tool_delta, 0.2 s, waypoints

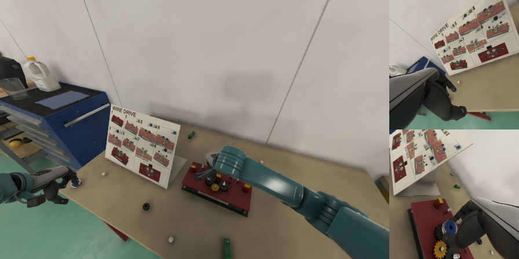R 65 485 334, -1 100 -2, -11 1 99, 20, tips 15 22 124, 15 70 125, 7 45 63. L -408 437 235, 0 100 0, 11 0 -99, 27, tips 15 -18 124, 15 -76 126, 6 -44 74. Base. Camera 601, 0 61 79, 100 0 0

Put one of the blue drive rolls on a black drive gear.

R500500503500500500485t501519495i503481495m500500501 L500500500t500500500i500500500m500500500
